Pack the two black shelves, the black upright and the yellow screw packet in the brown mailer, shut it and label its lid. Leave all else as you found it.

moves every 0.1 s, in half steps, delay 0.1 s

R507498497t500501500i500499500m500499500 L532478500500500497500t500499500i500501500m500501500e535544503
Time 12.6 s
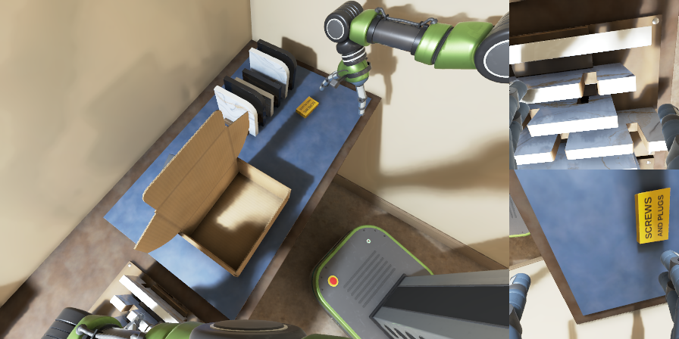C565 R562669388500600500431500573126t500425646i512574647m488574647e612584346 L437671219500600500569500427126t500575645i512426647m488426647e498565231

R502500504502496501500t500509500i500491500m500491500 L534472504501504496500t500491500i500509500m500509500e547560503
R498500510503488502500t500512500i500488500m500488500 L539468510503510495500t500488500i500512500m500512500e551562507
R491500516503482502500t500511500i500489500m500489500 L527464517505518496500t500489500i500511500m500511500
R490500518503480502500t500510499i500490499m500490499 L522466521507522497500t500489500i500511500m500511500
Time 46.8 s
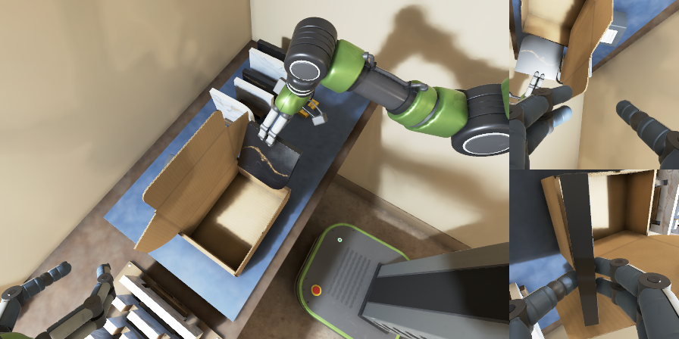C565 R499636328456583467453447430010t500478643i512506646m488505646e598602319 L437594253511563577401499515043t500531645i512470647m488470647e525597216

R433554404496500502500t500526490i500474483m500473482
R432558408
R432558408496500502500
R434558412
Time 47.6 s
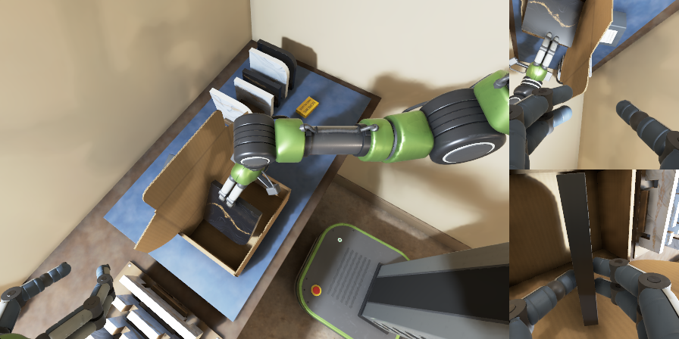C565 R477655298455582465454445431010t500477643i512505645m488505645e580597312 L437594253511563577401499515043t500531645i512470647m488470647e525597216

R482522473
R484520477496500502500
R484520477
R485518480
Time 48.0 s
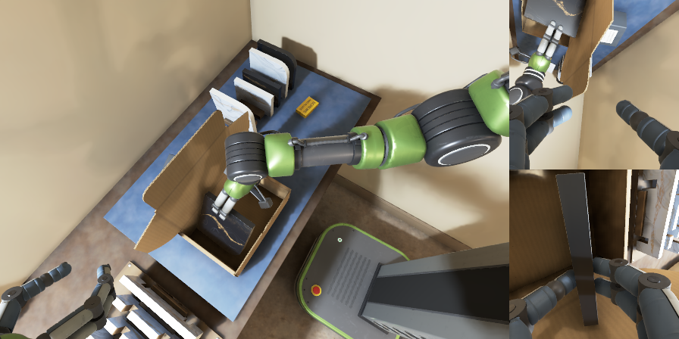C565 R473659294454581463454443432010t500477643i512505645m488505645e577595311 L437594253511563577401499515043t500531645i512470647m488470647e525597216

R490510486499500502500
hold
hold
hold
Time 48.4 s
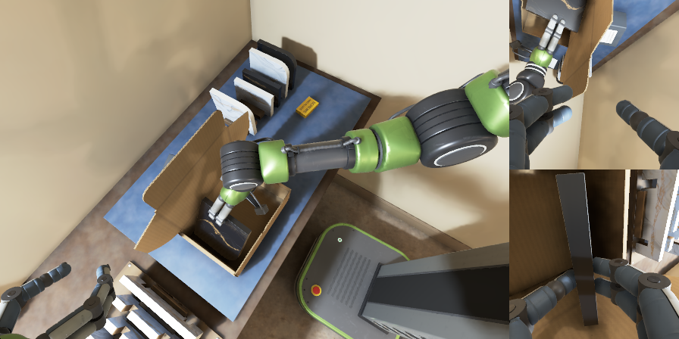C565 R471661292454581463454443432010t500477643i512505645m488505645e575594310 L437594253511563577401499515043t500531645i512470647m488470647e525597216

hold
hold
hold
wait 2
R511506512t500514496i500486493m500486493
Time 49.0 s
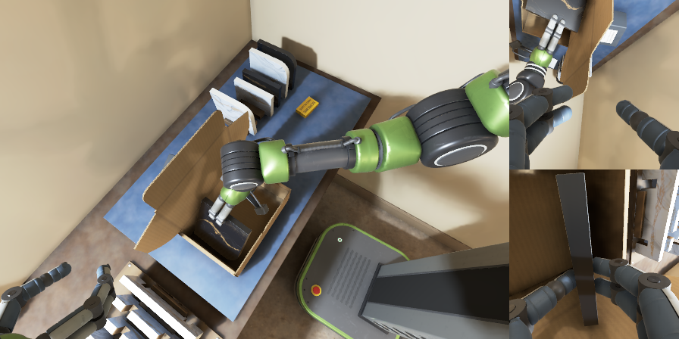C565 R472661292454581463454443432010t500477643i512505645m488505645e575594310 L437594253511563577401499515043t500531645i512470647m488470647e525597216

R518512523t500499500i500499500m500499500
R524518529t500499500i500501500m500501500
R523520526t500498500i500503500m500503500
R520524524t500498500i500504500m500504500
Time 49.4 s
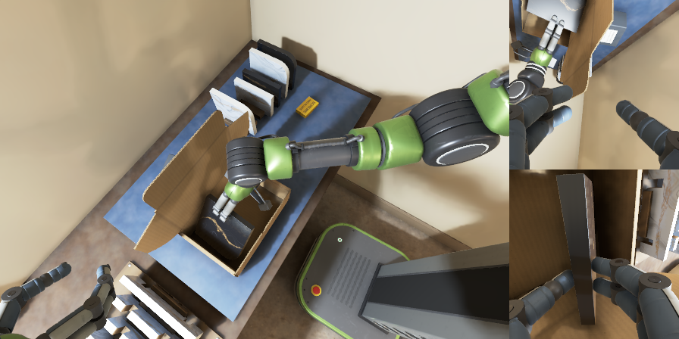C565 R474664296454581463454443432015t500474644i512507646m488506646e578595312 L437594253511563577401499515043t500531645i512470647m488470647e525597216

R520530524t500493500i500513500m500513500
R519536525t500481501i500526501m500527501
R519540525t500470500i500530501m500530501
R517544524t500470499i500525501m500526501
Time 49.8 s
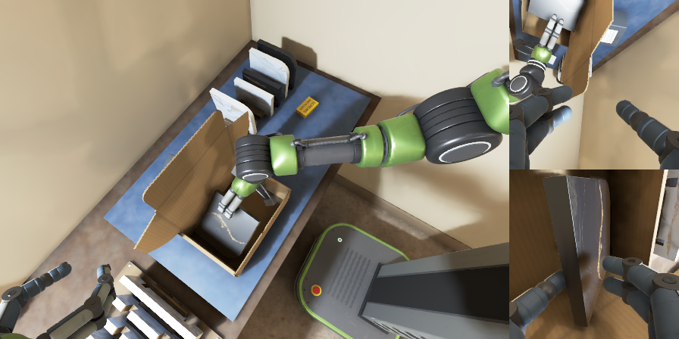C565 R477670300454581463455443432054t500456645i512527647m488527647e580596313 L437594253511563577401499515043t500531645i512470647m488470647e525597216

R517546521t500477498i500515500m500515500
R516548519t500488498
R514548515t500507501
R511544512t500515502
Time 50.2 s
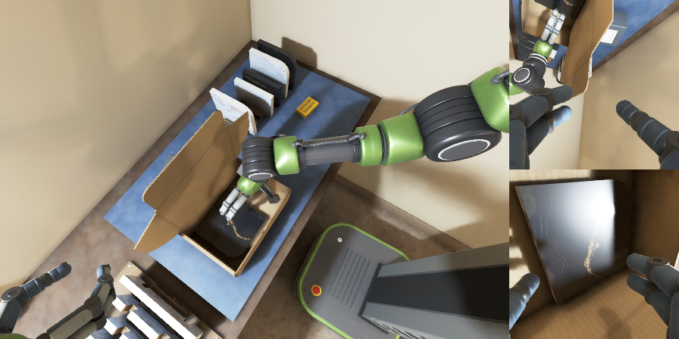C565 R479677303454581463455443432089t500435644i512541647m488541647e580596314 L437594253511563577401499515043t500531645i512470647m488470647e525597216

R509538509t500518502
R505530506t500513501
R503524502501500498500t500509500
R503514502508500496500
